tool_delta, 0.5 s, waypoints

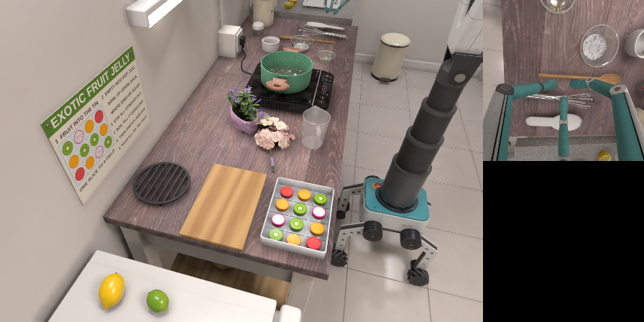R 436 630 1717, -15 99 4, -78 -15 61, 26, tips 0 -19 200, 16 10 199, -17 10 199. Base. Camera 808, 0 69 72, 100 0 0

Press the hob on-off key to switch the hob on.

R501500500t500500500i500500500m500500500 B483656499
